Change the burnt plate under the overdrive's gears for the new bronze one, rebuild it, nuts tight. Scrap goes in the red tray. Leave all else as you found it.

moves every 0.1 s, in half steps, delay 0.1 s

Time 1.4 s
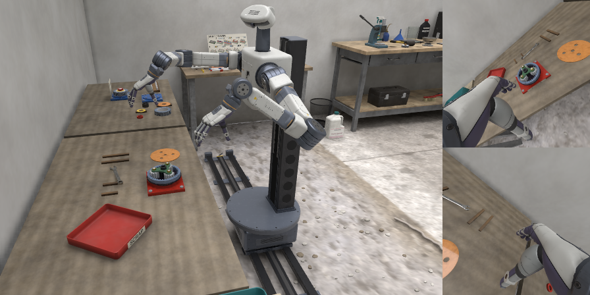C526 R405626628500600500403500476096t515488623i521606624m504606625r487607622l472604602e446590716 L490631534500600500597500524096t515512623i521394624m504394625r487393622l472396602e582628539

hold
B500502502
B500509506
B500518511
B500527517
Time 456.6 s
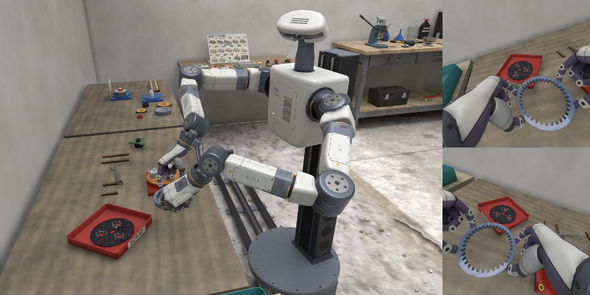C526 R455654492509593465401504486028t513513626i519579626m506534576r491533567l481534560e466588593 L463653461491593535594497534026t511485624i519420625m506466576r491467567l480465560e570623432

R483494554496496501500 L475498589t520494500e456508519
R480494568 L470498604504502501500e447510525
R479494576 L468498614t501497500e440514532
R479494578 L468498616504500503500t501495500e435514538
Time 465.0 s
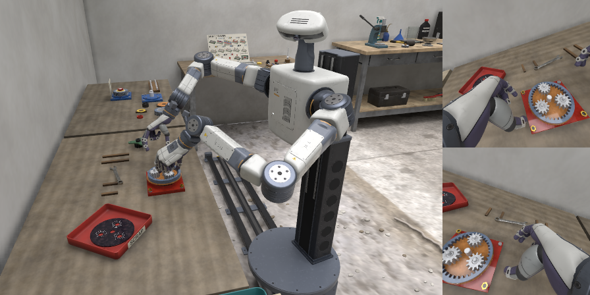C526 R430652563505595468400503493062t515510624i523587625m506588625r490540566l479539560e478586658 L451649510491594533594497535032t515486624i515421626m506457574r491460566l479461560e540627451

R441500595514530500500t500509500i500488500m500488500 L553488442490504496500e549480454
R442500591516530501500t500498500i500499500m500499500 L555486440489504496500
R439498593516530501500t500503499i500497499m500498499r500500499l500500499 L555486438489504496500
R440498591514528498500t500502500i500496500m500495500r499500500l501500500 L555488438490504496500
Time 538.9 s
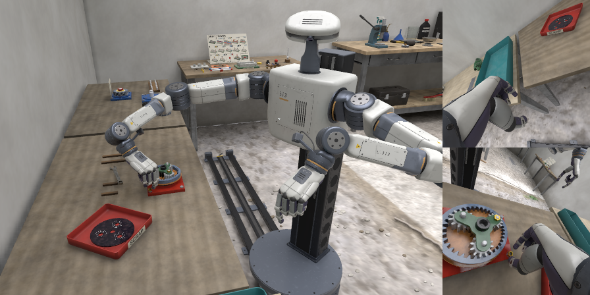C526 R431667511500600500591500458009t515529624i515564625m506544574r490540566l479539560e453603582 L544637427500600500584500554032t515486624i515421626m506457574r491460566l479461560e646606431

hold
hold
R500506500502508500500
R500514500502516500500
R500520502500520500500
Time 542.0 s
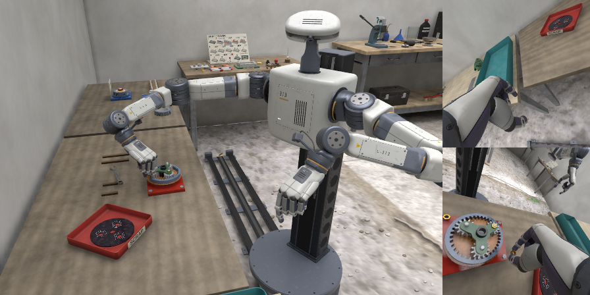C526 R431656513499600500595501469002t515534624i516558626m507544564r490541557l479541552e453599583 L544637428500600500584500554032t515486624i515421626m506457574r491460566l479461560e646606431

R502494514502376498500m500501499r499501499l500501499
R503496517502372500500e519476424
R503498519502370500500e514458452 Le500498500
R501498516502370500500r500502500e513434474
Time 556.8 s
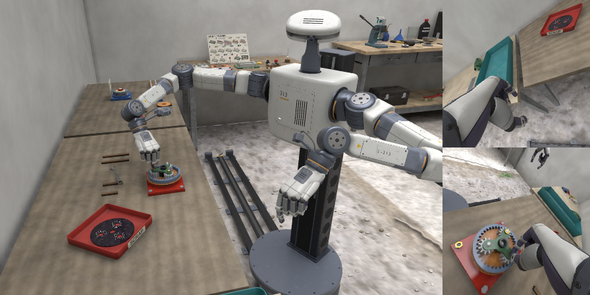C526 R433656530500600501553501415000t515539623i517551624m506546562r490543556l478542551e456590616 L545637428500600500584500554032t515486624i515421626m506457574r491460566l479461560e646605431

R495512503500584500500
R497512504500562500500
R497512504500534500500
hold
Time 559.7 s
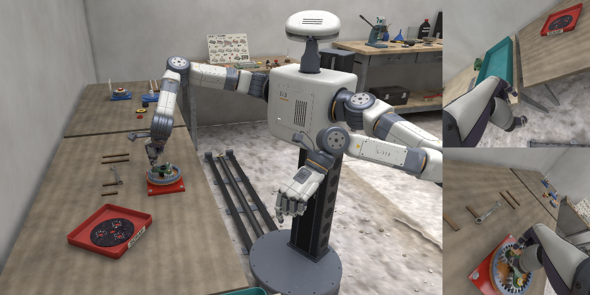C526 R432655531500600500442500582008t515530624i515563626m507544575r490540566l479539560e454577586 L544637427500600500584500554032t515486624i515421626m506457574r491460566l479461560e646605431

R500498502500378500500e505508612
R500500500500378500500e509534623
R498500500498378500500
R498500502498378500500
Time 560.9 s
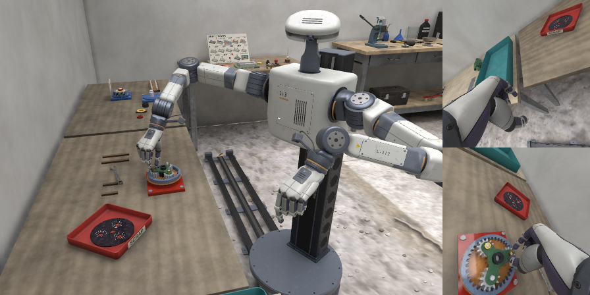C526 R432656531500600500454500411008t515530624i515563626m507544575r490540566l479539560e462587630 L544637427500600500584500554032t515486624i515421626m506457574r491460566l479461560e646605431

hold
Rt500501500i500498500
Rt500505500i501494500
R500500500502500498500i501494500
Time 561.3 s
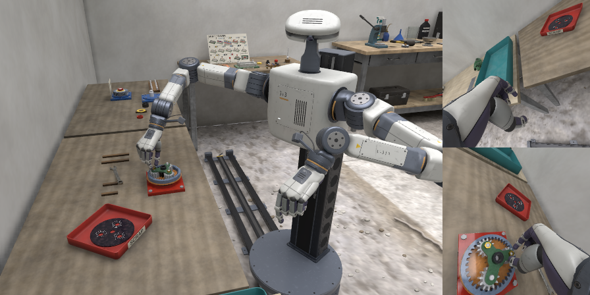C526 R432656531500600500455500411007t515531624i515562626m507544575r490540566l479539560e462587630 L544637427500600500584500554032t515486624i515421626m506457574r491460566l479461560e646605431

R500502500t500505500i501495500
R500504500500500500500t500502499i500497499
R500508500t500506498i501492497m500500498r500500498l500500499
R502510502500504500500t500507498i501492497m500500497r500500497l500500497
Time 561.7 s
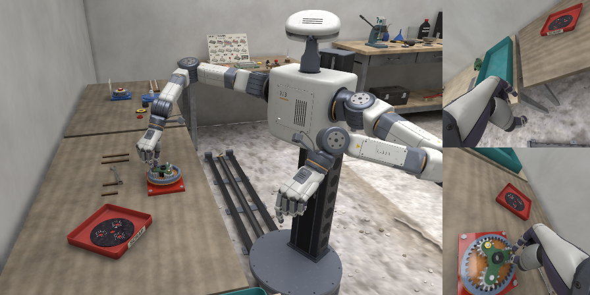C526 R432656531500600500455500411000t515536624i516556625m507544575r490540566l479539560e462587630 L544637427500600500584500554032t515486624i515421626m506457574r491460566l479461560e646605431

R500510502500524500500m500500497
R500512502502548498500t501505499i501495499m500500497r500500497l501500497
R500512502502572498500t501505498i501494498m500500497r500500497e489516480
R500512502502588498500i501494498m500500497l501501498e483524469
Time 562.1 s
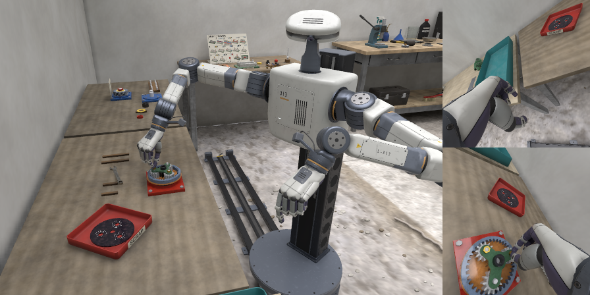C526 R432656531500600500437500422000t514540623i517552624m507544571r490540562l479539556e462587630 L544637427500600500584500554032t515486624i515421626m506457574r491460566l479461560e646605431

R500512502500602500500m500500497r500500497l500501498e475516443
R500512502502614500500e468500415
R502512502502622500500m500500497r500501497l500500498e467496397
R502512502502626500500e471492385
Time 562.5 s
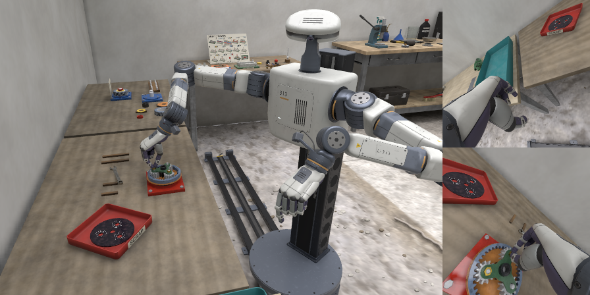C526 R432656531500600500402500481000t514540623i517552624m507544567r490540559l479540554e457589620 L544637428500600500584500554032t515486624i515421626m506457574r491460566l479461560e646605431

R502512502502626500500m500500497r500501498l500501498e478498381
R502512500502626498500e485504388
R504512501502624498500e494492395
R502512500502624498500m500501498r499501499l500501499e501474397
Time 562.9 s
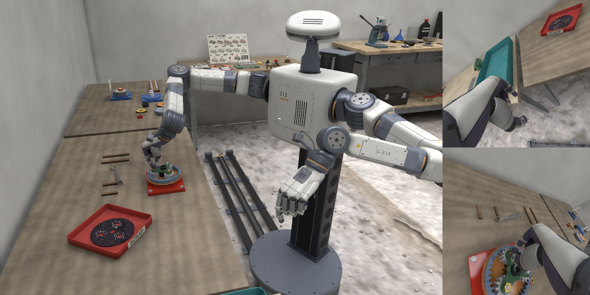C526 R432656531500600499421500561000t514540623i517552624m507544564r490541557l478541552e453589599 L544637427500600500584500554032t515486624i515421626m506457574r491460566l479461560e646605431

R502512498502624498500e508466408
R502512498502626500500e509486426
R502512498502626500500e508498441
R500512498500624500500e504512462
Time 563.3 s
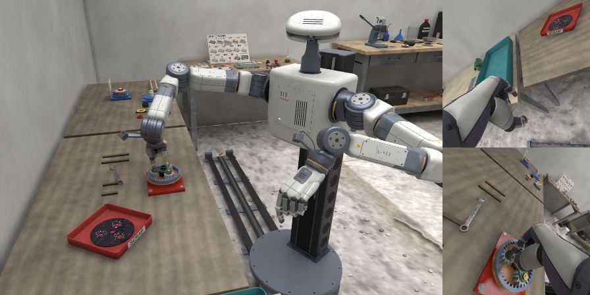C526 R432656531500600500493500600000t514540623i517552624m507545563r490542556l478542551e454583582 L545637427500600500584500554032t515486624i515421626m506457574r491460566l479461560e646606431

R501512496500624500500e501524482
R501512496500622500500e497532504
R499512496500626498500e496530522
R498512498500626500500e493522541
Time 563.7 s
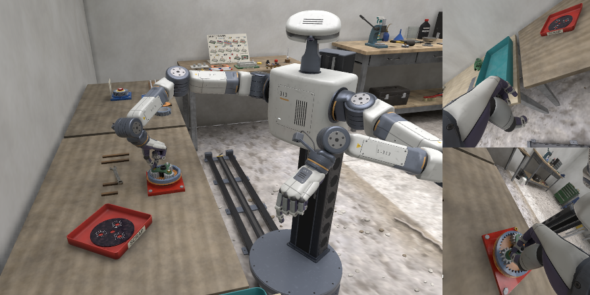C526 R433656531500600501569500572000t515540623i517552624m507545563r490542556l478542551e454586577 L544637428500600500584500554032t515486624i515421626m506457574r491460566l479461560e646606431

R496512497500624500500e493514562
R496512497500624500500e494514582
R496512499498624500500e497516603
R496512499500624500500e505508614
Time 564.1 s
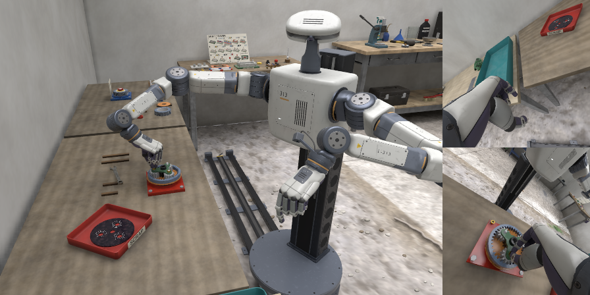C526 R433656531500600501600500497000t515540623i517552624m507545563r490542556l478542551e452589588 L545637427500600500584500554032t515486624i515421626m506457574r491460566l479461560e646605431

R496512501500624500500e511500615
R496512501500624500500
R496512501500620500500
R495512503500614500500
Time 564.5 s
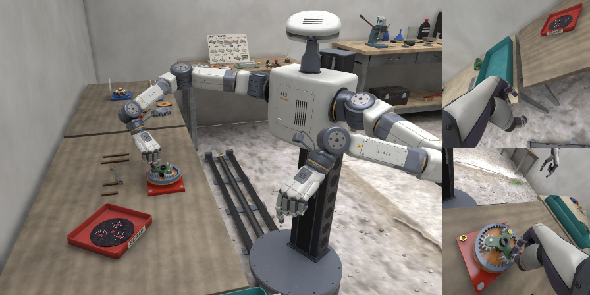C526 R433656530500600501565501424000t515539623i517552624m507545563r490542556l478542551e454589610 L545637427500600500584500554032t515486624i515421626m506457574r491460566l479461560e646606431

R495512503500606500500
R497512506498588500500
R499512506498566500500
R499512504500538500500
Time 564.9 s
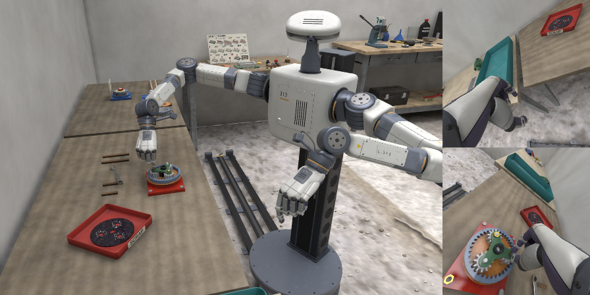C526 R432656530500600500505500400000t514540623i517552624m507545563r490542556l478542551e459587625 L545637427500600500584500554032t515486624i515421626m506457574r491460566l479461560e646606431

hold
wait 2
R499508504r500501500
R499504504502498498500t501502499i500499499m500499503r500500502l500499501
R499502504502478498500t501495501i499506501m500497505r500499506l501498506
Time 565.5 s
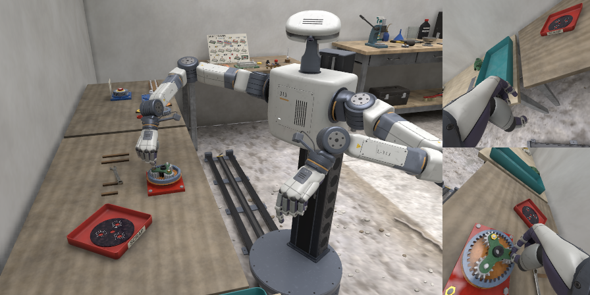C526 R432656530500600500494500400000t514540623i517552624m507545563r490542556l478542551e461586627 L544637427500600500584500554032t515486624i515421626m506457574r491460566l479461560e646606431

R499500504500452500500t501491502i499510501m500500507r500498508l500499506
R500498502500422500500i498510502m500500505l500499504
R498498500500402500500t500495501i499510501r500499504l500500502
R499496496500386498500i500503500m499500502r500500502l500500502
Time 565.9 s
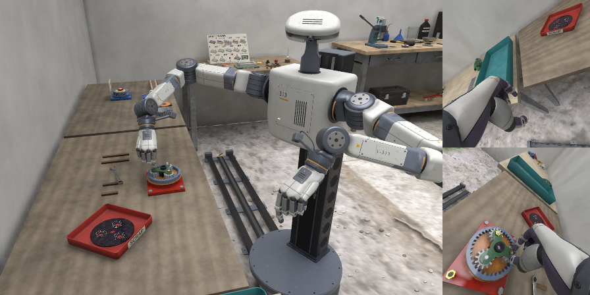C526 R432656531500600501522501402005t515533624i516560625m507544569r490540564l478540557e459588624 L544637428500600500584500554032t515486624i515421626m506457574r491460566l479461560e646606431

R501498496500380498500m499500502l501500502
R502498498498378500500i500499500m500500502
R502500500500376500500m500500502
R500500500500376500500m500500502l500499501e490496379
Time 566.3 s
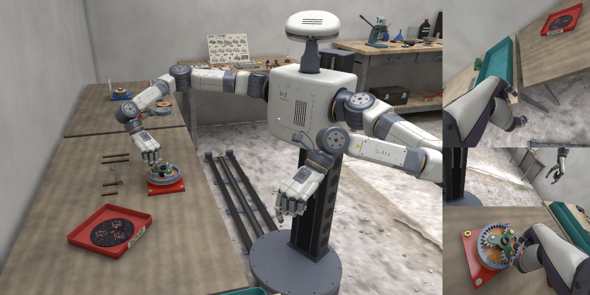C526 R432656531500600500585500447008t515531624i516564625m506544572r490540566l479540559e453591605 L544637427500600500584500554032t515486624i515421626m506457574r491460566l479461560e646606431

R500500498502376500500
R498498500502376500500
R500498500502378500500
R500498502502376502500
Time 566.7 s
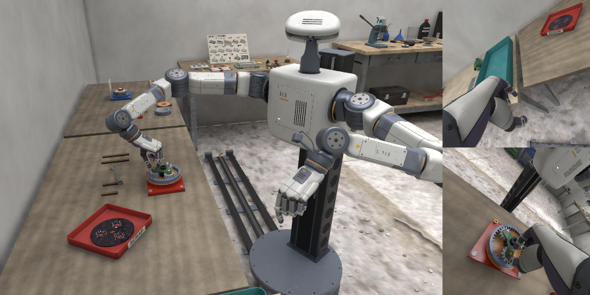C526 R432656531501600499596500528008t515531624i516563625m506544574r490540566l478539560e453590585 L544637427500600500584500554032t515486624i515421626m506457574r491460566l479461560e646606431

R500498502502376502500e508466465
R498500502502374502500
R498498500500376500500
R500500500500378500500e503464521
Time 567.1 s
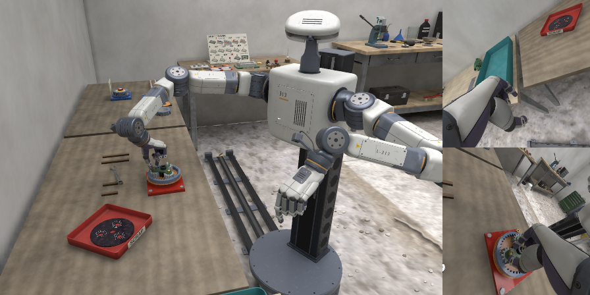C526 R432656531500600500543500590008t515531624i516563625m506544574r490540566l478539560e454585577 L544637427500600500584500554032t515486624i515421626m506457574r491460566l479461560e646605431

R500500502500378500500
R500500502500378500500
R500498500500378500500
R500498500500378500500
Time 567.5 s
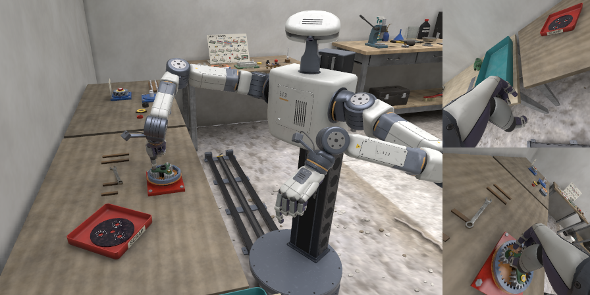C526 R432656531500600500461500592008t515531624i516563625m506544574r490540566l478539560e454579583 L544637427500600500584500554032t515486624i515421626m506457574r491460566l479461560e646606431

R500500500500378500500
R500500500500378500500e505508611
R500500500498378500500e510530619
R498500502498378498500e518542629
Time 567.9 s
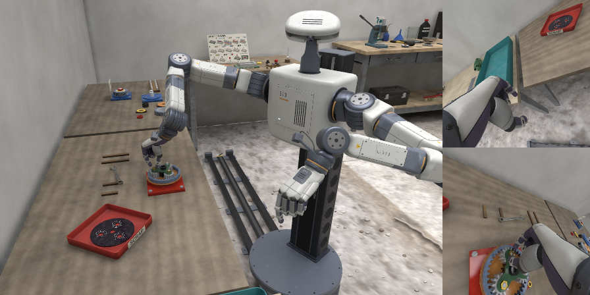C526 R432655531500600501405500533008t515531624i516563625m506544574r490540566l478539560e454577600 L544637427500600500584500554032t515486624i515421626m506457574r491460566l479461560e646606431

R498500502500380500500
R498502502498388500500
R498502500498400500500
R496502501498410500500
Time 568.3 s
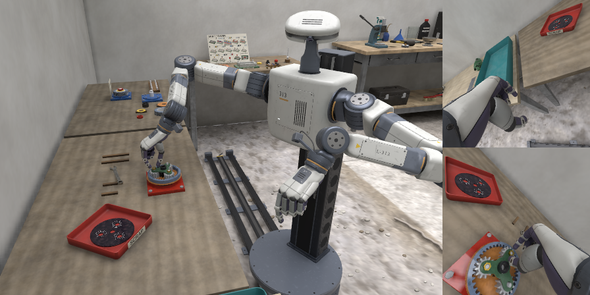C526 R433655531500600501412501453008t515531624i516563625m506544574r490540566l478539560e459584622 L544637428500600500584500554032t515486624i515421626m506457574r491460566l479461560e646606431

R496504499498422500500
R496504499498438500500
R498502500498464500500
hold
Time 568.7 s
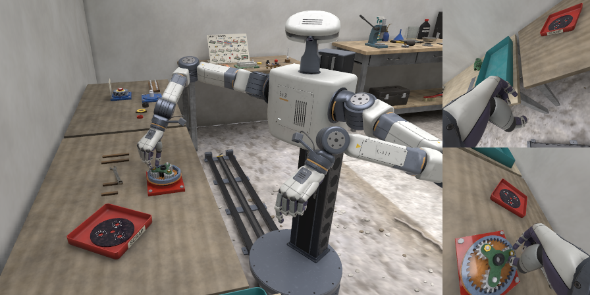C526 R432656531500600501449501414008t515531624i516563625m506544574r490540566l478539560e462586630 L544637427500600500584500554032t515486624i515421626m506457574r491460566l479461560e646606431

hold
hold
Rt500505500i500495500
hold
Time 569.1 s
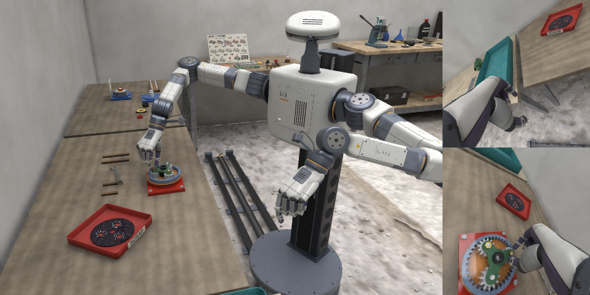C526 R432656531500600500454500411007t515531624i516563625m506544574r490540566l478539560e462586630 L544637427500600500584500554032t515486624i515421626m506457574r491460566l479461560e646606431

Rt500505500i500495500
Rt500502499i500498499
Rt500506498i501494498m500500499r500500499l501501499
Rt500502499i501497499m500499500r501500500l501500500
Rt500505499i501495499m500500498r500500498l500500498
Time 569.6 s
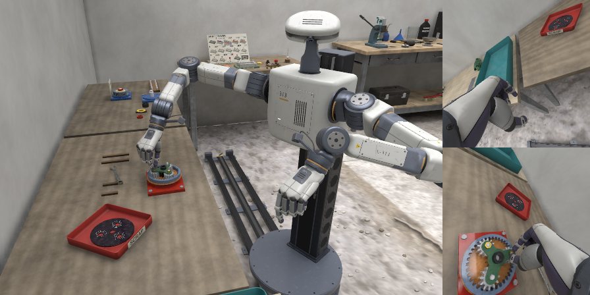C526 R432656531500600500454500411000t515537624i516556624m506544574r490540566l478539560e462586630 L544637427500600500584500554032t515486624i515421626m506457574r491460566l479461560e646606431

Rt501507498i501494498m500500497r500500497l500500497
Rm500500497l501500497
Rm500500497r500500497l501501497
R500502502m500500497r500500497
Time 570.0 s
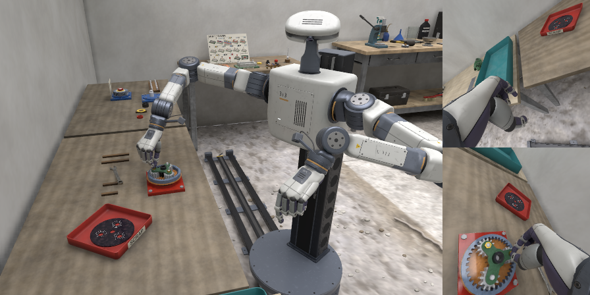C526 R432656531500600500454500411000t516541623i517553624m506544571r490540563l479539556e462586630 L544637427500600500584500554032t515486624i515421626m506457574r491460566l479461560e646606431

Rm500500497l500500498
R500506500t500499501i500502501m500500505r500500504l500499504
R500508500t500503499i500497499m500500503r500500503l500500503
R500512500500504498500t500506498i500495498m500500499r500501499l500501499
R500514502502524498500i501495498m500500497r500500497
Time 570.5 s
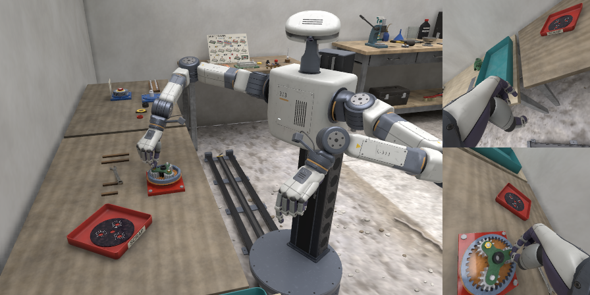C526 R432656531500600500454500411000t515541623i517553624m506544572r490540564l479539557e462586630 L544637427500600500584500554032t515486624i515421626m506457574r491460566l479461560e646606431

R500514502502548498500m500500497r500500497e494512489
R500514502502574500500m500500497r500500497l500501498e489528482
R500514502500592500500e483528469
R500514502500606500500m500500497r500501497l500501498
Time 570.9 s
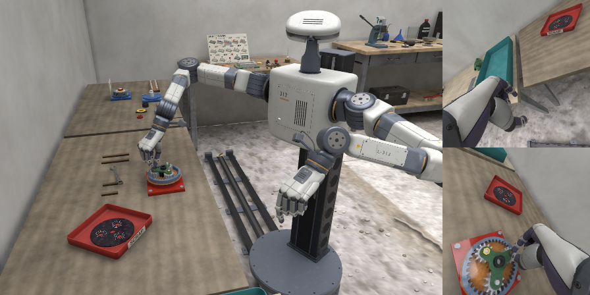C526 R432656531500600500431500427000t515541623i517553624m506544568r490540560l478540554e461588629 L544637427500600500584500554032t515486624i515421626m506457574r491460566l479461560e646605431

R500514502502616498500
R500514502502620498500m500500497l500501498
R500514502502624500500m500501498r499501499e471494383
R500514502502624500500e478494379
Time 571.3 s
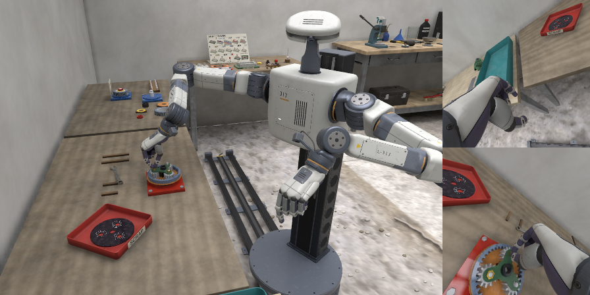C526 R432656531501600500400501494000t515541623i517553624m506544565r490541557l478542552e456590615 L545637427500600500584500554032t515486624i515421626m506457574r491460566l479461560e646606431

R500514500502626498500e485504384
R500514500502624498500m500500499r500501499e494492391
R502514500502624498500e503468399
R502514500502626500500e508468408
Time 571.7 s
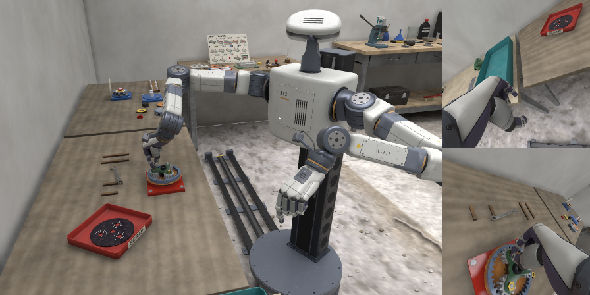C526 R432656531500600499429501570000t514541623i517553624m506545563r490542556l478542551e452588594 L545637427500600500584500554032t515486624i515421626m506457574r491460566l479461560e646605431

R500514500502626498500e509484424
R500514500502624498500e507502444
R500514500500624498500e504516466
R500514500500624500500
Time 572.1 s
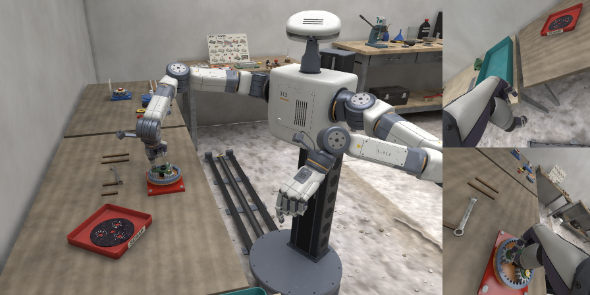C526 R432657531500600500505500600000t515541623i517553624m506545563r490543556l478542551e454583579 L545637427500600500584500554032t515486624i515421626m506457574r491460566l479461560e646606431

R500514500500624500500
R500514500500624500500
R500514498500626498500
R498514500500626498500
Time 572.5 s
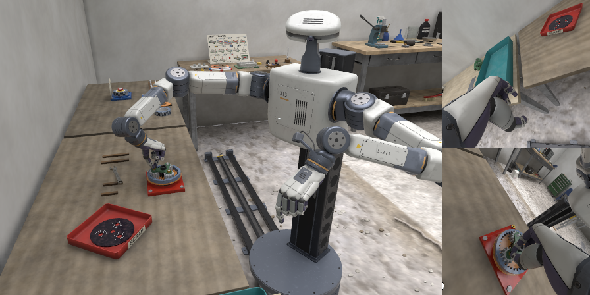C526 R433657531499600500577501564000t515541623i517553624m506545563r490543556l478542551e453588579 L544637427500600500584500554032t515486624i515421626m506457574r491460566l479461560e646605431

R498514500500624498500
R498514500500624500500
R498514500500626500500
R498514500500626500500
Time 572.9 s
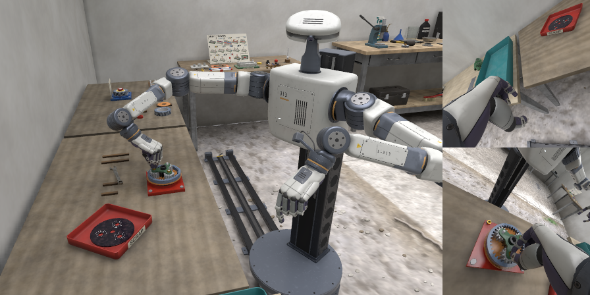C526 R433657531500600500599500485000t515541623i517553624m506545563r490543556l478542551e452591594 L545637427500600500584500554032t515486624i515421626m506457574r491460566l479461560e646605431

R498514502500624500500
R498514502500620500500
R498514502500612500500e529484590
R497514504498602500500
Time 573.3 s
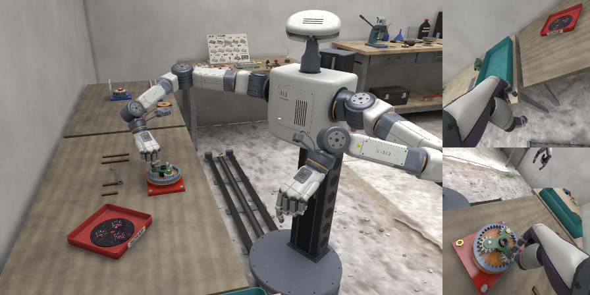C526 R432657531499600501555501417000t515541623i517552624m506545563r490543556l478542551e456590616 L545637427500600500584500554032t515486624i515421626m506457574r491460566l479461560e646605431

R497514504498584500500
R497514504498566498500
R500514502500536498500
hold
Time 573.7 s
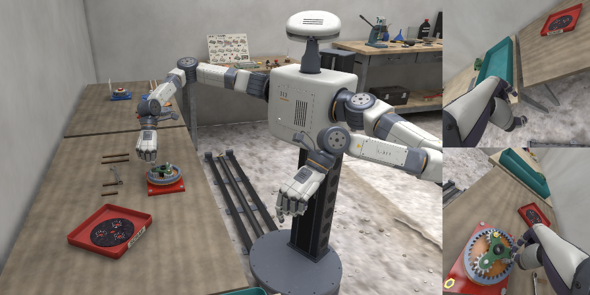C526 R432657531500600500499500400000t515541623i517553624m506545563r490543556l478542551e460586627 L545637427500600500584500554032t515486624i515421626m506457574r491460566l479461560e646606431

hold
hold
R500510502
R500506502500496500500t501501500i499500500m500499503r500499502l500499501
R500502502500478500500t501494501i499506501m500499507r500498506l501498505
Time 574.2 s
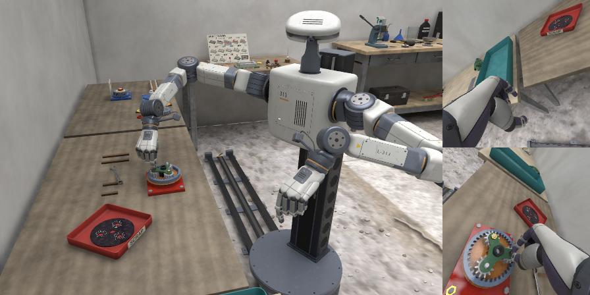C526 R432657531500600500493500400000t515541623i517553624m506545563r490543556l478542551e461586627 L544637427500600500584500554032t515486624i515421626m506457574r491460566l479461560e646606431

R500500502502452500500t500490502i498510502m500498508
R498498500502422498500t500489502i498510502m500500508
R498496498500400498500i499507501r500500502l500500502
R500496498498386498500t500498500i500502500m500500502r500500502
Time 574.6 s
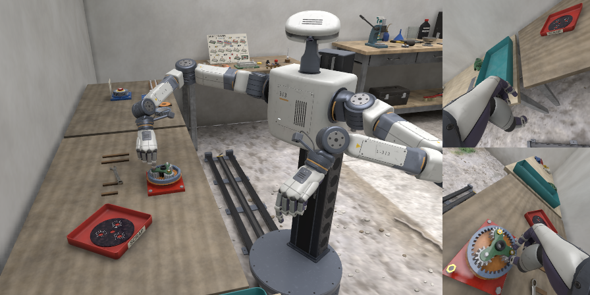C526 R432656531500600501530501405006t515532625i515562626m507543572r490541562l479540556e459588624 L544637427500600500584500554032t515486624i515421626m506457574r491460566l479461560e646606431

R502498498498380500500m500500501r500500502l500500502
R500498498498378500500i500499500r500500502
R500498498500376500500r500500502l500500502
R500500500502376500500r500500502
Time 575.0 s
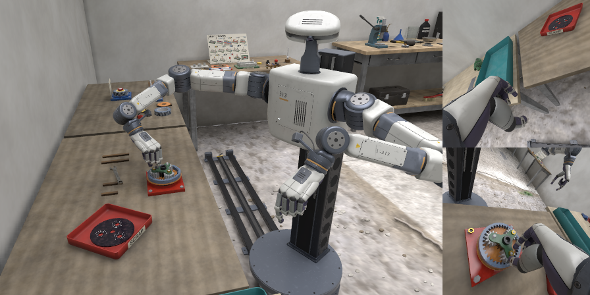C526 R432656531500600499590499457007t515531625i515563626m507543574r490541564l478540558e453591605 L544637427500600500584500554032t515486624i515421626m506457574r491460566l479461560e646606431

R500500500502378500500l500499501e500492392
R500500500502378500500
R500498502500376502500l501499500
R500500502502374502500l501500500
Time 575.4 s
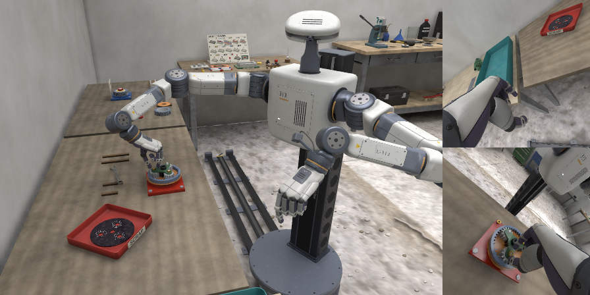C526 R433656531501600500593499538007t515531625i515563626m507543574r490541566l478539559e453590585 L544637427500600500584500554032t515486624i515421626m506457574r491460566l479461560e646606431

R498500502502374502500e508468463
R498500502502376502500
R498498502500378502500
R500498500500378500500
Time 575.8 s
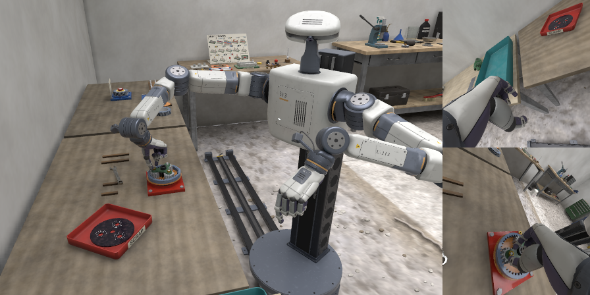C526 R432656531500600500533500594007t515531625i515563626m507543574r490541566l479539559e454585577 L544637427500600500584500554032t515486624i515421626m506457574r491460566l479461560e646606431

R498500502500376500500e501466533
R498500500500378500500
R500500500500378500500
R500498500500378500500
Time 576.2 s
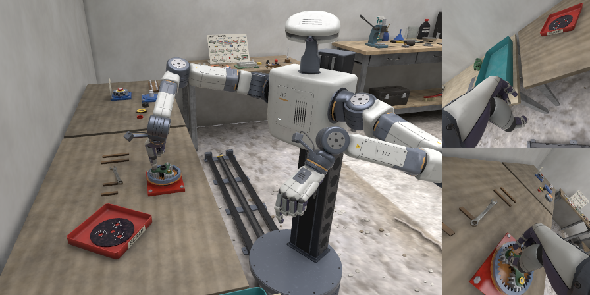C526 R432656531500600500451500587007t515531625i515563626m507543574r490541566l479539559e454579583 L544637427500600500584500554032t515486624i515421626m506457574r491460566l479461560e646606431

R500500502500378500500
R500500502500378500500e505508611
R500500500500378500500
R500500500498378500500e519538627
